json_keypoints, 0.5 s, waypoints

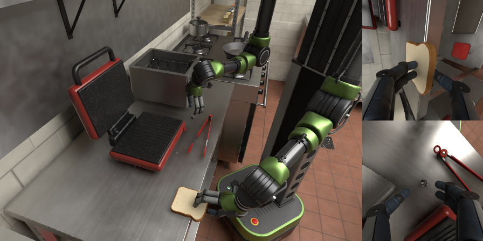R 413 -213 61, 0 0 -100, 3 100 0, 50, tips 0 -34 145, 12 33 146, -12 33 146. L 624 226 9, 60 -60 -53, -37 37 -85, 20, tips 0 19 145, 12 -18 147, -12 -18 147. Camera 871 575 703, -35 -70 -62, -90 44 1
{"right": {"points": [412.4, -213.0, 180.7, 411.6, -248.3, 60.8, 413.4, -178.2, 60.7], "thumb": [0.0, -34.2, 145.4], "index": [11.5, 33.0, 146.3], "middle": [-11.5, 33.0, 146.3]}, "left": {"points": [551.3, 298.1, 72.9, 616.1, 233.9, -7.6, 631.0, 219.0, 26.2], "thumb": [0.0, 18.8, 145.2], "index": [11.5, -18.1, 146.5], "middle": [-11.5, -18.1, 146.5]}}

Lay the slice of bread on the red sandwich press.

{"right": {"points": [413.0, -214.5, 180.7, 412.2, -249.5, 60.6, 414.0, -178.6, 60.8], "thumb": [0.0, -35.6, 144.6], "index": [11.5, 32.6, 146.3], "middle": [-11.5, 32.6, 146.3]}, "left": {"points": [551.4, 297.0, 73.6, 620.0, 229.6, 0.1, 631.1, 218.4, 27.7], "thumb": [0.0, 15.7, 145.2], "index": [11.5, -14.2, 146.5], "middle": [-11.5, -14.2, 146.5]}}
